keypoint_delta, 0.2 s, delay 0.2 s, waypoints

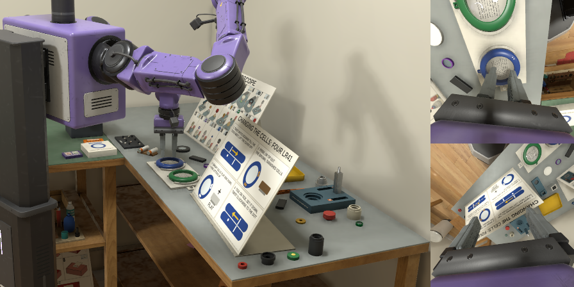R 42 360 1670, 0 100 0, 12 0 99, 94. L -127 688 1979, 0 100 1, -100 0 -7, 26. Base. Camera 742, 1 31 95, 100 -4 0

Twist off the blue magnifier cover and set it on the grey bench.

R501500500 L502508501499500500499500500 B500500500
